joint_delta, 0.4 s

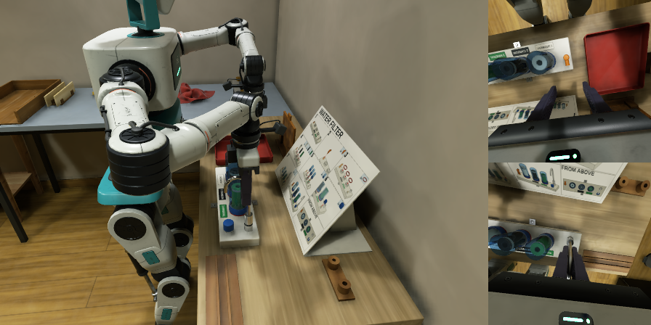R joints 87 76 -91 133 -93 87 56, 325 -296 140, 1 0 -100, 3 -100 0, 9. L joints 99 18 -101 108 -85 80 -92, 379 25 148, 1 0 -100, 1 100 0, 66. Torso joints 392. Base. Camera 260 -941 648, 8 85 -52, 100 -9 0

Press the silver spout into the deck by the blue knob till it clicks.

R486499491495483485498491 L500498500496501501498500 B500500500
